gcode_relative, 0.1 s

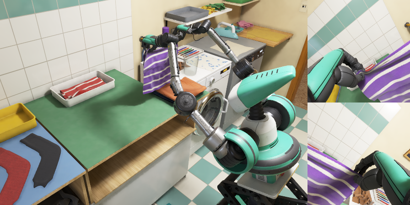R 757 -137 1246, 48 5 -88, 88 0 48, 0, tips 15 40 123, 23 55 125, 6 54 124, -10 43 56, -22 42 51. L 754 98 1248, 49 -5 -87, -87 1 -49, 0, tips 16 -39 124, 24 -52 126, 6 -50 125, -10 -43 56, -22 -42 51. Base. Camera -225 1017 1791, 59 -58 -55, -70 -71 0

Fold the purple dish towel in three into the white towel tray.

T1 G91 G1 X4.4 Y-0.2 Z0.0 A-0.1 B-0.2 C-0.2 S0.0
T2 G91 G1 X4.0 Y-0.1 Z-0.1 A-0.1 B-0.3 C0.0 S0.0
